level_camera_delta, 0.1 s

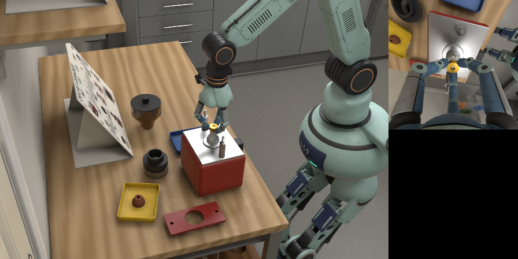R 76 798 1049, 0 100 0, 100 0 5, 21, tips 0 -19 146, 16 9 146, -16 9 146. Base. Camera 1002, 1 61 79, 100 -2 0

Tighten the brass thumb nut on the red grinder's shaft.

R500500500500535500484t500518491i479488487m521488487 B500500500
